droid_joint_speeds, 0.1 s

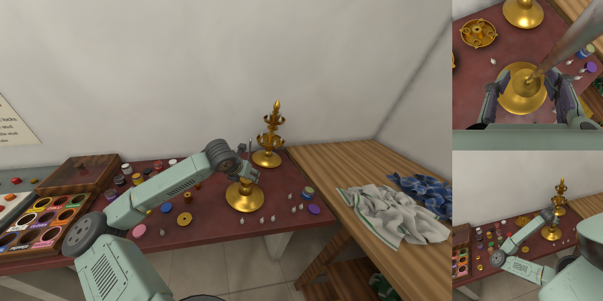R joints -39 78 69 132 104 78 -42, 619 -271 132, 30 -56 -77, -77 -62 14, 65. Torso joints 599. Base. Camera 238 -32 566, 76 -29 -58, -36 -93 0

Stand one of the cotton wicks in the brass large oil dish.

[-0.26, 0.09, -0.37, 0.22, -0.44, 0.17, 0.00, 0.46, 0.000, 0.000, 0.000, 0.00]
